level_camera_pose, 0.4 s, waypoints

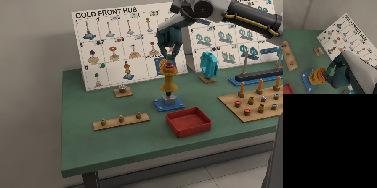R 73 287 732, 0 100 0, -71 0 70, 2, tips 16 34 123, 16 58 124, 6 44 72, -9 40 63, -21 39 57. Base. Camera 458, -2 50 87, 100 4 0
R518572433500600500429500570002t500500500i500500500m500500500r500500500l500500500 B500500500

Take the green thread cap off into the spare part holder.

R518569433500600500428500570000t504533484i507469482m500500496r500500496l500501497
